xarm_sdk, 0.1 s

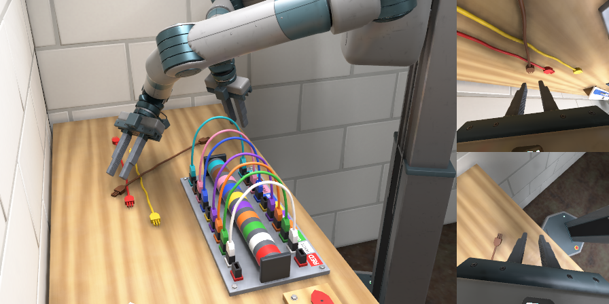R 412 -78 99, -17 -34 -92, -89 45 0, 32. L 694 219 63, 26 72 -65, -94 34 0, 32. Base. Camera 230 1283 710, 14 -88 -46, -99 -15 -1
right.set_servo_cartesian([411.9, -78.0, 98.7, 179.9, -22.5, -116.5])
right.set_gripper_position(212)
left.set_servo_cartesian([693.8, 218.7, 62.9, 180.0, 49.8, -109.8])
left.set_gripper_position(212)
base.move(0.0, 0.0, 0.0)

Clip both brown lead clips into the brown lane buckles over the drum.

right.set_servo_cartesian([412.1, -77.8, 98.6, 179.8, -22.5, -116.5])
left.set_servo_cartesian([693.4, 218.2, 59.1, 180.2, 49.8, -109.8])
base.move(-0.1, 0.1, 0.0)
